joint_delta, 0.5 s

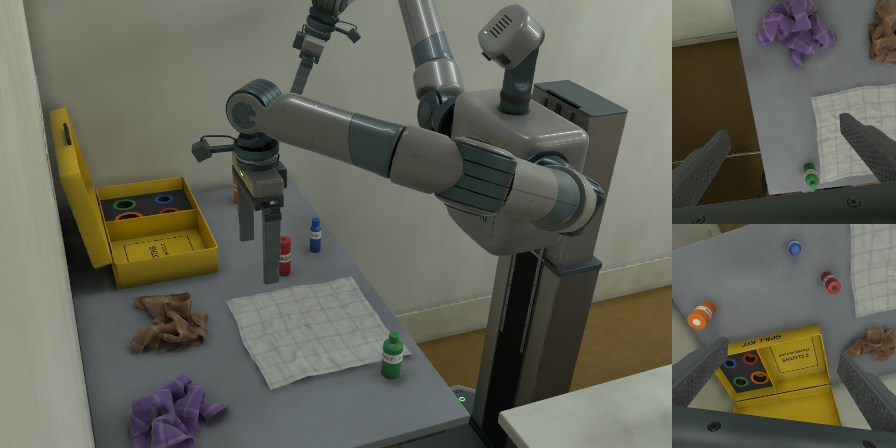R joints 13 131 11 131 -59 70 -115, 407 -395 413, 31 -8 -95, 40 91 6, 128. L joints 120 29 -105 74 -65 98 -137, 678 211 385, 0 0 -100, 0 -100 0, 128. Torso joints 684. Base. Camera 973 1223 1045, -34 -80 -49, -93 37 4

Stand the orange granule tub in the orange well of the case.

R643410232485281483531500 L500500500499500500500500 B500500500
